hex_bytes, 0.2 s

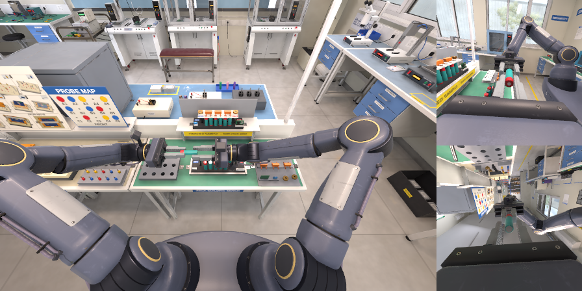R -85 481 366, -100 0 0, 0 0 -100, 32. L -137 478 367, 100 0 0, 0 0 -100, 17. Base. Head 0 50. Camera 696, 0 77 64, 100 0 0

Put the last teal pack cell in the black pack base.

800800800800800800FFF800800800800800800FFF800800800800800
